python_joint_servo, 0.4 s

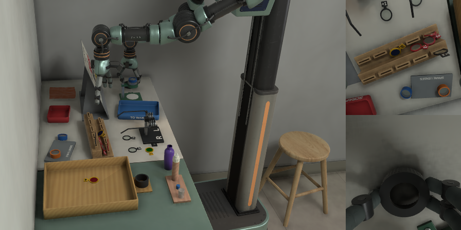R joints 7 17 62 18 -70 -157, 422 -384 24, 0 0 -100, -86 52 0, 46, tips 0 -32 145, 12 32 147, -12 31 146. L joints 49 -13 38 -9 -88 -105, 637 103 236, 0 1 -100, 43 90 0, 126, tips 0 75 145, 12 -74 147, -12 -74 147. Torso joints 945. Base. Camera 887 1695 1065, -28 -82 -50, -95 29 6
right.servo_j([0.118, 0.300, 1.083, 0.322, -1.220, -2.747])
right.gripper.move(0.046)
right.move_thumb(0.000, -0.032, 0.145)
right.move_index(0.012, 0.032, 0.147)
right.move_middle(-0.012, 0.031, 0.146)
left.servo_j([0.857, -0.232, 0.664, -0.155, -1.537, -1.836])
left.gripper.move(0.126)
left.move_thumb(0.000, 0.075, 0.145)
left.move_index(0.012, -0.074, 0.147)
left.move_middle(-0.012, -0.074, 0.147)
torso.move(0.945)
base.move(0.000, 0.000, 0.000)

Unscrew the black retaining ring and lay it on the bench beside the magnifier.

right.servo_j([0.127, 0.292, 1.058, 0.309, -1.202, -2.748])
right.gripper.move(0.031)
right.move_thumb(0.000, -0.003, 0.135)
right.move_index(0.012, 0.007, 0.140)
right.move_middle(-0.012, 0.009, 0.140)
left.servo_j([0.860, -0.232, 0.659, -0.155, -1.535, -1.835])
